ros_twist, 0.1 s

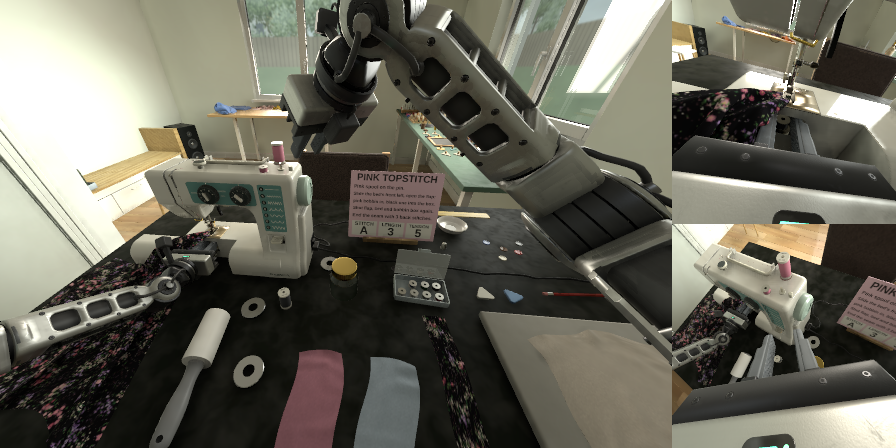R 497 94 374, 52 47 -71, 67 -74 0, 27. L 608 431 55, 99 5 -12, 5 -100 -1, 19. Base. Head 6 34. Camera 128 9 478, 82 8 -57, 10 -99 0

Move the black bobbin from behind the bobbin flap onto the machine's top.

right_twist: {linear: {x: 0.000, y: 0.000, z: 0.000}, angular: {x: 0.00, y: 0.00, z: 0.00}}
right_gripper: {position: 0.027}
left_twist: {linear: {x: 0.000, y: 0.000, z: 0.000}, angular: {x: 0.00, y: 0.00, z: 0.00}}
left_gripper: {position: 0.011}
cmd_vel: {linear: {x: 0.000, y: 0.000}, angular: {z: 0.00}}
head: {pan: 0.00, tilt: 0.00}
